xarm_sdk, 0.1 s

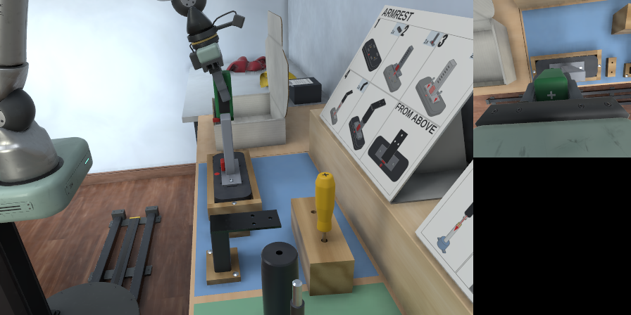R 553 -4 232, 26 0 -96, -1 -100 0, 42. Camera 534 -879 485, 4 90 -44, 99 -8 -7
arm.set_servo_cartesian([553.2, -3.9, 232.3, 180.0, -15.2, -0.6])
arm.set_gripper_position(323)

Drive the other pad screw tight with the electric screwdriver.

arm.set_servo_cartesian([553.4, -4.9, 230.3, 180.0, -15.2, -0.6])
arm.set_gripper_position(244)
